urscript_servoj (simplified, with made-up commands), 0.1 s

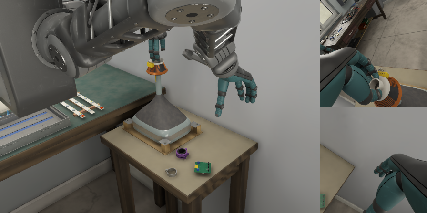R joints 10 118 -30 140 55 -35 68, 398 -363 295, 0 0 -100, 100 0 0, 96, tips 15 -12 123, 21 106 124, 4 106 125, -13 107 122. L joints 75 25 -70 85 111 -94 -76, 470 28 328, 1 0 -100, 74 68 0, 20, tips 16 -29 124, 24 -65 125, 6 -64 125, -10 -43 56. Torso joints 358. Base. Camera -241 -804 714, 57 67 -48, 74 -67 -6
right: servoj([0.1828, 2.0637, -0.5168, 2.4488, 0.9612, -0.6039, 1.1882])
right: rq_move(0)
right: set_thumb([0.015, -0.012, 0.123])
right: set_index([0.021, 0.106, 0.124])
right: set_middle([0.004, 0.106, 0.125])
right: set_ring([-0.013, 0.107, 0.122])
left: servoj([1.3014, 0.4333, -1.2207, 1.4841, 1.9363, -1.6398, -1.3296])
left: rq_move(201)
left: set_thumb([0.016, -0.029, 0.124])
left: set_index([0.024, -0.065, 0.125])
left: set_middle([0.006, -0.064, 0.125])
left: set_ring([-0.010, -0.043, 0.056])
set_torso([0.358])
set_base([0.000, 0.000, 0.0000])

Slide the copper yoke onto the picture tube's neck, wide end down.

left: servoj([1.2657, 0.4245, -1.2335, 1.4627, 1.9118, -1.6335, -1.3861])
left: rq_move(240)
left: set_thumb([0.016, -0.048, 0.118])
left: set_index([0.022, -0.056, 0.122])
left: set_middle([0.006, -0.053, 0.120])
left: set_ring([-0.010, -0.042, 0.056])
